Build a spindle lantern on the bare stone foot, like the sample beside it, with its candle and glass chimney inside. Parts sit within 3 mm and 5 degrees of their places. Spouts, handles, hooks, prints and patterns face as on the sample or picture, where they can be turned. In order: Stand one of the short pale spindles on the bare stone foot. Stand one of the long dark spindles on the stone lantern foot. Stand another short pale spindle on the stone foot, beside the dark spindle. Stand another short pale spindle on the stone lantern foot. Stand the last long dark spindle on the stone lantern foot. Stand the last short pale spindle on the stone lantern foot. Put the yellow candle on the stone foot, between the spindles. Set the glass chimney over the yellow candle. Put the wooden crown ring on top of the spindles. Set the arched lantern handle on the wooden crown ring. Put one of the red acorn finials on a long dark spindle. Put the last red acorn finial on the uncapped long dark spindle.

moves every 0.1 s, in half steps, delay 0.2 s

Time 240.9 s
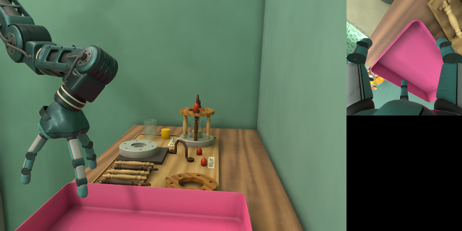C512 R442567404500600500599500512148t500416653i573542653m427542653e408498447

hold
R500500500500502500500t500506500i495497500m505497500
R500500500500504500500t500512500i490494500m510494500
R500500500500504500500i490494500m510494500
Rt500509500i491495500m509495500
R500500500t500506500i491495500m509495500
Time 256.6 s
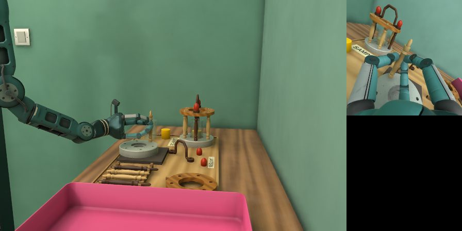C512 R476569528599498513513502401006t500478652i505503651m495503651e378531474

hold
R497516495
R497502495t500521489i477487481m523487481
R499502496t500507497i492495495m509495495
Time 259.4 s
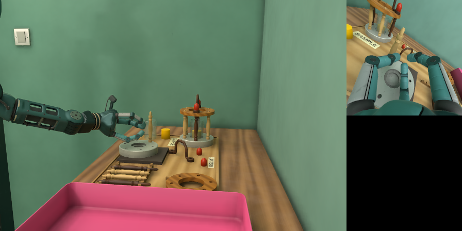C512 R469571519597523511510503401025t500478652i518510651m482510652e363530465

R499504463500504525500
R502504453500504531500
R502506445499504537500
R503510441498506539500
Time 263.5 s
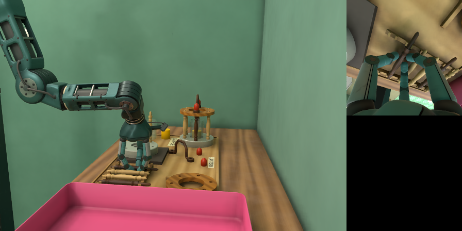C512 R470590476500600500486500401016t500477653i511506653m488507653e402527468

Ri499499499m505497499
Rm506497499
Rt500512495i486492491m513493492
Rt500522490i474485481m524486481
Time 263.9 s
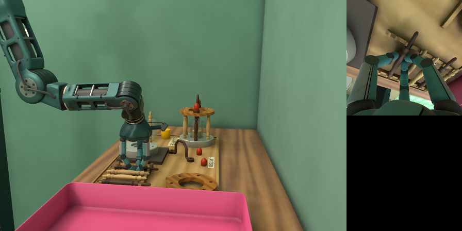C512 R470590476500600500486500401012t500476653i509505653m492505653e402527468

Rt500529484i467481472m531482470
Rm530482472
hold
hold
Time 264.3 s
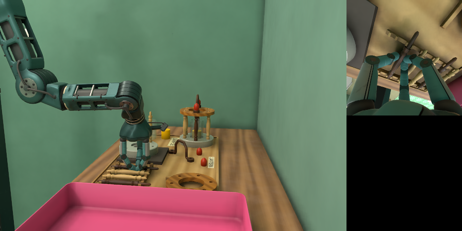C512 R470590476500600500486500401006t500478652i505503651m494503652e402527468

R500488500499500498500
R502474501500498492500
R501468504503496482500
R500468508503494474500
R498466516502492468500
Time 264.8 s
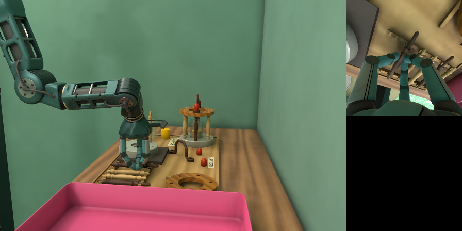C512 R470586476505600500487501401006t500478652i505503651m494503652e399528468

R498464522503492466500
R498464531503492464500
R498466539503492464500
R494468546503492464500
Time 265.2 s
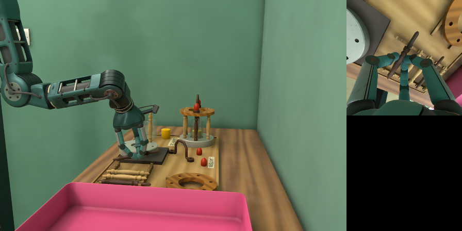C512 R471578480529596503493505400006t500478652i505503651m494503652e386531471

R493468552505492464500
R493470558505492464500
R492472564503492464500
R489476565504492462500
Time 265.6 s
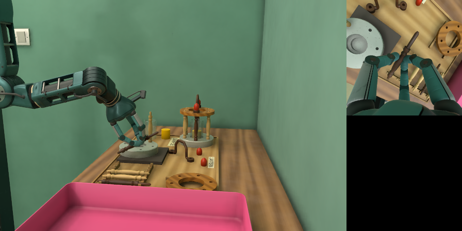C512 R471571491554584508501508400006t500478652i505503651m494503652e373531472

R489478565504490462500
R489480567503490464500
R489482567505492464500
R487486565505492464500
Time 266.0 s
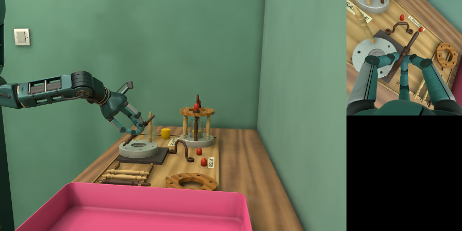C512 R469565506574566513510508401006t500478652i505503651m494503652e362530469

R486490560503492464500
R487492557506490462500
R486498552506490462500
R487502540503492466500
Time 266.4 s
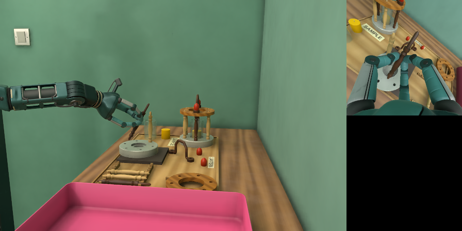C512 R467561520588543520518507402006t500478652i505503651m494503652e360529464

R490504530502494469500
R491506525504492470500
R491510520504492470500
R493508513503494472500
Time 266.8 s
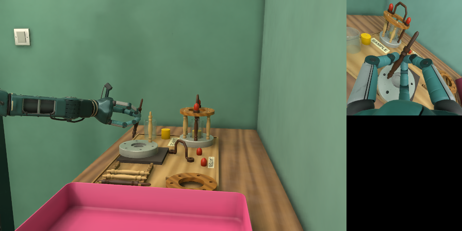C512 R464562529595520526525504403006t500478652i505503651m494503652e362530463

R495506505502496478500
R498502499502498486500
hold
hold
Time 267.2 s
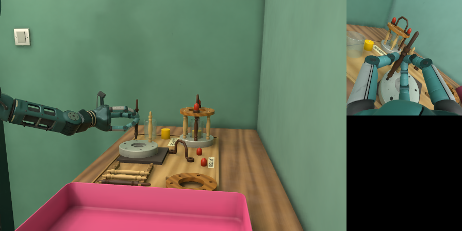C512 R463563531596502530530500404006t500478652i505503651m494503652e365530465

R500500500
hold
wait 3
R500506500
R498514499498500499500
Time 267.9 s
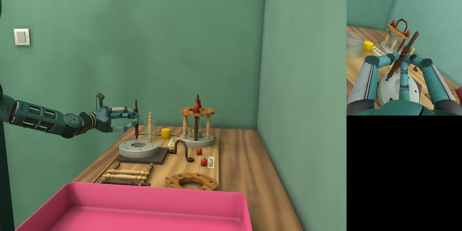C512 R463563531595501530530500405006t500478652i505503651m494503652e365530465

R500518500
R500516500
R500520500500500500500
R500524500
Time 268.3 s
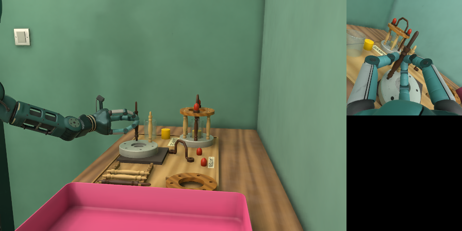C512 R463566531595500530530500405006t500478652i505503651m495503652e367531466

R501528498
R499534496
R499538496
R499540496
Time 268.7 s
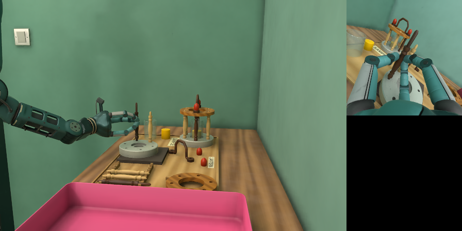C512 R463567532595497530530500405006t500478652i505503651m495503651e369531467

hold
hold
hold
R497534495
